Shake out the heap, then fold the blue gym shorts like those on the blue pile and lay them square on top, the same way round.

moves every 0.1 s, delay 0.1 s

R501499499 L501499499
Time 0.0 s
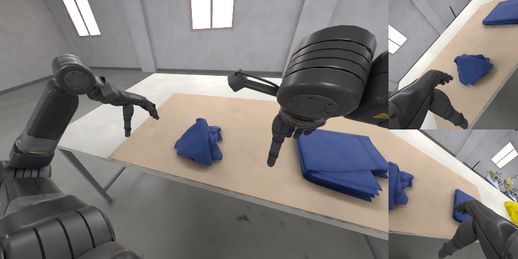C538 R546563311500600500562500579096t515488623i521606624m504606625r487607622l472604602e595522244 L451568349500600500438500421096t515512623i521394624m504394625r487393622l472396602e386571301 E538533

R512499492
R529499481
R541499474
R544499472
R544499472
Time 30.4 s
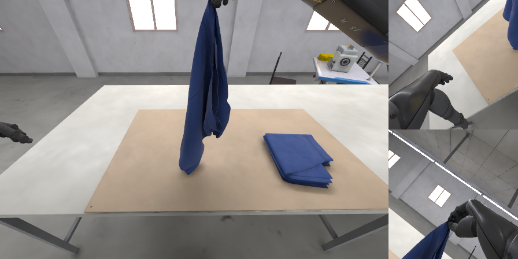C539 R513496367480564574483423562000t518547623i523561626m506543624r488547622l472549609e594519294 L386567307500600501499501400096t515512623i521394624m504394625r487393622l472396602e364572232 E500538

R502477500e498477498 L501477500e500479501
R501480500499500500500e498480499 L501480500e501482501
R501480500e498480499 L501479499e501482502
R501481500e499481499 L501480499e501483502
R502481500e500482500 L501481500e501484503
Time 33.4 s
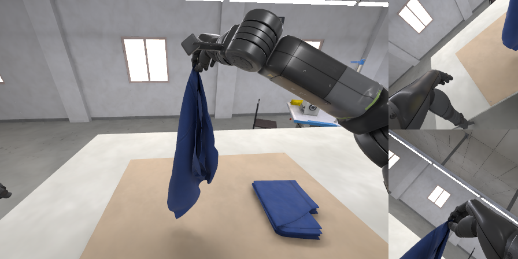C525 R503504369475564572479424561000t518547623i523561626m506543624r488547622l472549609e589528301 L380575300500600501506501400096t515512623i521394624m504394625r487393622l472396602e365583225 E496525

hold
hold
hold
hold
hold
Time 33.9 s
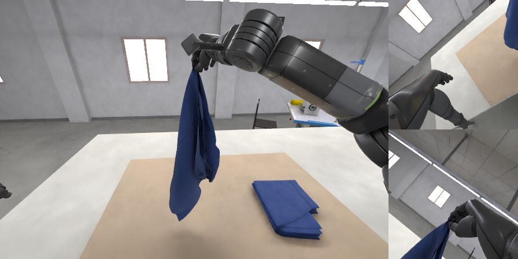C525 R503504369475564572479424561000t518547623i523561626m506543624r488547622l472549609e589528301 L380575300500600501506501400096t515512623i521394624m504394625r487393622l472396602e365583225 E496525

hold
hold
hold
hold
hold
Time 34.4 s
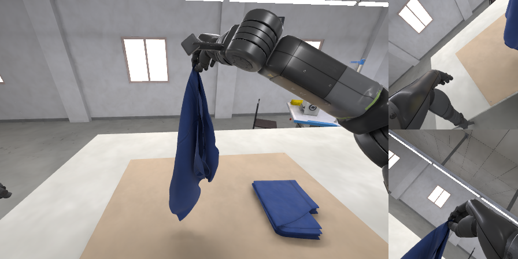C525 R503504369475564572479424561000t518547623i523561626m506543624r488547622l472549609e589528301 L380575300500600501506501400096t515512623i521394624m504394625r487393622l472396602e365583225 E496525

hold
hold
hold
hold
hold
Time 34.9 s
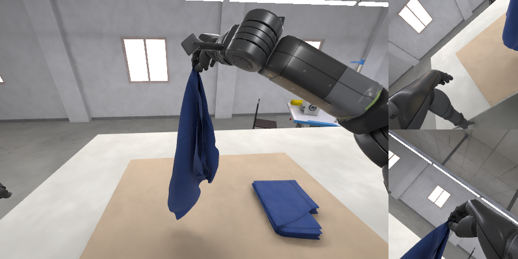C525 R503504369475564572479424561000t518547623i523561626m506543624r488547622l472549609e589528301 L380575300500600501506501400096t515512623i521394624m504394625r487393622l472396602e365583225 E496525

hold
hold
hold
hold
hold
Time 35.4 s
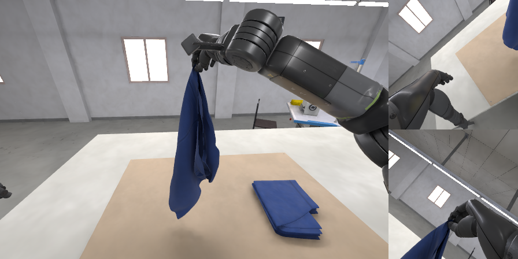C525 R503504369475564572479424561000t518547623i523561626m506543624r488547622l472549609e589528301 L380575300500600501506501400096t515512623i521394624m504394625r487393622l472396602e365583225 E496525

hold
hold
hold
hold
hold
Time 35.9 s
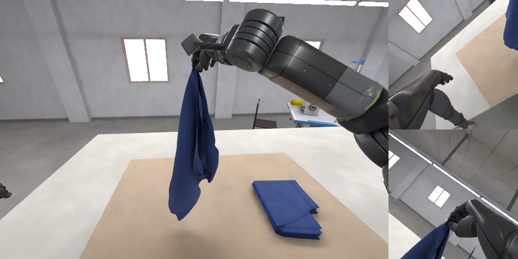C525 R503504369475564572479424561000t518547623i523561626m506543624r488547622l472549609e589528301 L380575300500600501506501400096t515512623i521394624m504394625r487393622l472396602e365583225 E496525

hold
hold
hold
hold
hold
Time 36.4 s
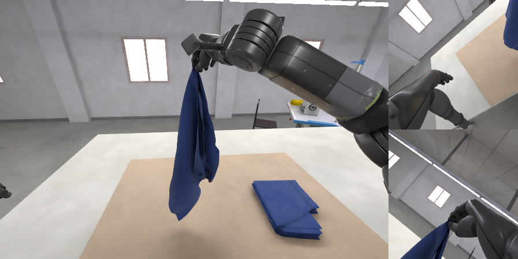C525 R503504369475564572479424561000t518547623i523561626m506543624r488547622l472549609e589528301 L380575300500600501506501400096t515512623i521394624m504394625r487393622l472396602e365583225 E496525

hold
hold
hold
hold
hold
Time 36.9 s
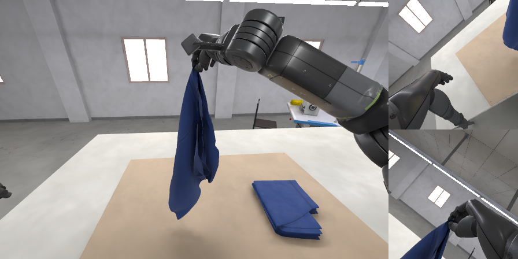C525 R503504369475564572479424561000t518547623i523561626m506543624r488547622l472549609e589528301 L380575300500600501506501400096t515512623i521394624m504394625r487393622l472396602e365583225 E496525

R500498500500502500500 L511501510502497494500t500499500i500501500m500501500r500501500l500501500
R497498502500504501500 L522504521505494488500t500494501i500506501m500507500r500507500l500505503
R496498503500505501500 L526506526507492486500i500506501m500504500r500507500
R496499503500505500500 L526506526508492486500t500488503i500507502m500505500r500508500l500505503
R496498502501505500500 L527506526508492485500t500496500i500503500m500502500r500502500l500499500
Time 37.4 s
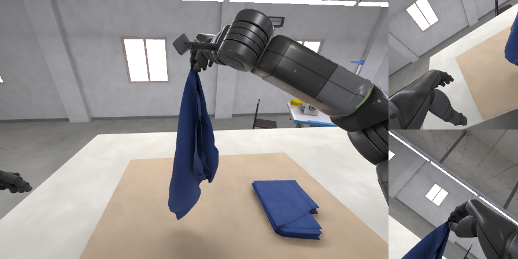C525 R501504371479565573483424562000t518547623i523561626m506543624r488547622l472549609e585526302 L390577311518598510517507402089t515505625i521401626m504399625r488401622l472401605e365583226 E496525

R496498502501505500500 L527506526508493485500t500498500i500503500m500505500r500503500l500502501
R497498502500505500500 L527506525508493486500t500491501i500504501m500503501
R497498502500505500500 L527506525508492486500t500501500i500500499m500502500e504511508
R497498502500505500500 L527506526508492485500t500495500i500502500m500501500
R496498502500505500500 L527506526508492485500t500488500i500506500m500504499
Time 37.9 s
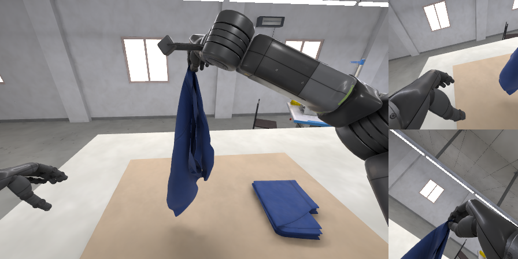C525 R499504373486564575488424563000t518547623i523561626m506543624r488547622l472549609e579524303 L405581325540588526533513406079t515499625i521405626m504404626r488404622l472403606e366587230 E496525

R496499503501505501500 L527507525508492486500t500502500i500501500m500501500
R496499502501505500500 L528508523508492486500t500508499i500497499
R497499502500505500500 L531508515507493486500m500498500
R496497501500505500500 L535509506507493485500m500499500
R497498502500505500500 L536509500508492486500i500499500
